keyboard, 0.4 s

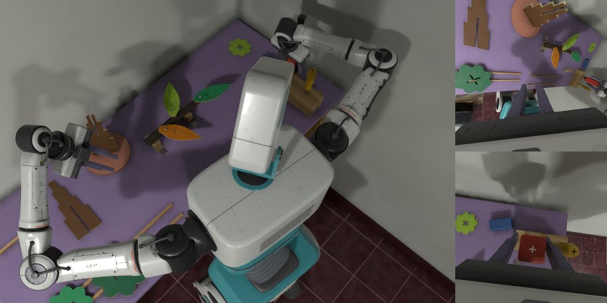R 260 1276 1081, 24 94 25, 73 0 -68, 70. L -306 1110 589, 46 86 23, 30 -39 87, 24. Base. Camera 1422, 1 87 49, 100 -2 0

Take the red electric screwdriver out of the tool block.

R> x39
